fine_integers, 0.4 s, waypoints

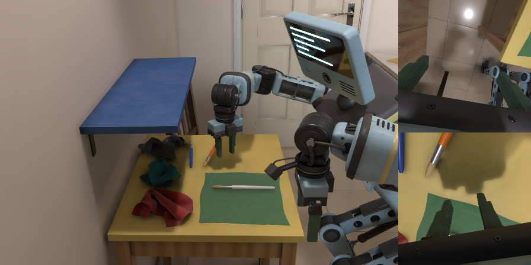R 572 -23 66, 0 1 -100, -85 -53 -1, 40. L 391 453 159, 0 0 -100, 0 -100 0, 110. Base. Camera 561 1156 715, 8 -90 -44, -100 -6 -5
57234,-2292,6612,-27378,15166,23,4013,39063,45323,15905,31406,8,6,11000,0,0,0

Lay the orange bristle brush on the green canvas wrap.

60307,-7991,5601,-23067,21210,41,4013,39063,45322,15905,31409,7,2,11000,-7,-23,-2
